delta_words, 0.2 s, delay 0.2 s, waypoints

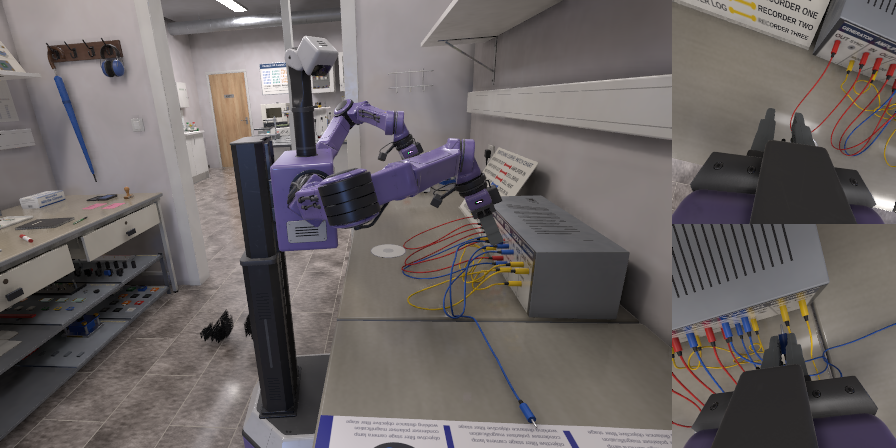R 353 319 815, 41 91 -11, -24 -1 -97, 11. L 277 263 1272, 43 90 1, 2 1 -100, 26. Base. Camera 486, -2 31 95, 100 6 0

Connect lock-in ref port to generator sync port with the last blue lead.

R right 15 down 49 away 27 ccw 5 close 11 L right 0 tipaway 0 B500500500
